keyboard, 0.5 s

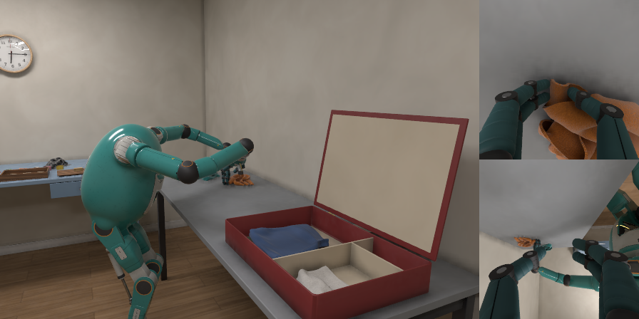R -47 381 1713, -32 64 70, -91 0 -41, 40, tips 0 -29 145, 12 28 147, -12 28 146. L -86 591 2321, 0 100 0, 23 0 97, 26, tips 0 21 145, 12 -22 146, -12 -22 147. Base. Camera 608, 0 18 98, 100 0 0

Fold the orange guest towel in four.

L> x26 thumb 0 -19 -6 index 0 13 -3 middle 0 13 -4
